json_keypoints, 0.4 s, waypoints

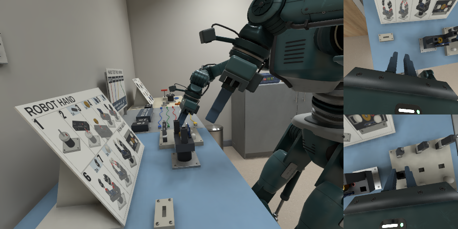R 482 -110 80, 47 0 -88, 1 -100 0, 23. L 425 247 206, 47 -17 -86, -34 -94 0, 18. Base. Camera 520 631 301, -2 -97 -22, -100 4 -8
{"right": {"points": [426.0, -110.2, 185.7, 482.3, -88.4, 79.8, 482.7, -131.2, 79.9]}, "left": {"points": [368.0, 268.1, 309.2, 418.2, 229.4, 205.6, 431.1, 265.1, 205.4]}, "base": [0.0, 0.0, 0.000]}

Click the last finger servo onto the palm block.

{"right": {"points": [419.4, -62.5, 295.6, 476.0, -52.4, 189.8, 476.0, -72.6, 189.8]}}
